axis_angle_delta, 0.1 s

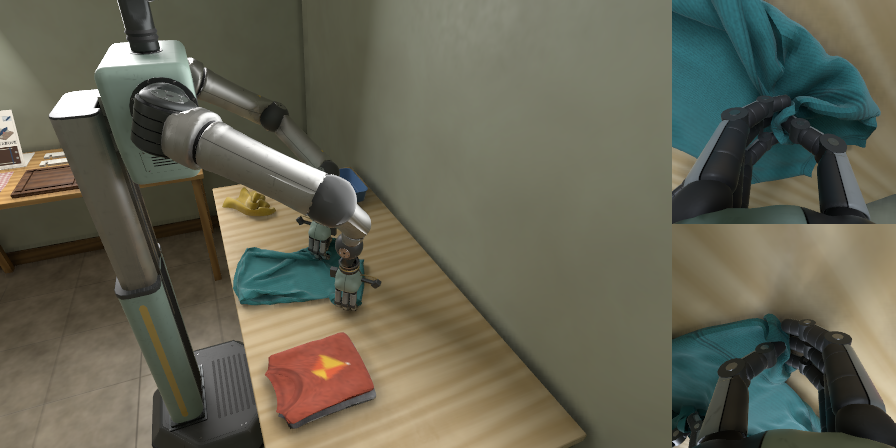R 465 -243 17, 4 4 -100, -63 -77 -6, 1, tips 0 -6 142, 23 6 145, 0 12 145, -23 6 144. L 455 -14 39, 1 1 -100, 76 64 1, 1, tips 0 4 143, 23 -2 144, 0 -15 148, -23 -2 144. Base. Camera 134 -1022 897, 28 77 -57, 94 -34 0

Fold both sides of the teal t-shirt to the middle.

right position: 0.0 -0.1 -0.3; rotation: -0.91 -0.17 -0.38 0.1; gripper: 0.0; thumb: 0.0 0.7 -0.3; index: 0.0 -0.2 -0.1; middle: 0.0 -0.7 -0.1; ring: 0.0 -0.1 0.0
left position: 0.0 -0.1 -0.1; rotation: -0.36 -0.79 -0.50 0.2; gripper: 0.0; thumb: 0.0 -0.7 -0.3; index: 0.0 0.0 0.0; middle: 0.0 1.3 -0.5; ring: 0.0 0.1 0.0
base: 0.0 0.0 0.0
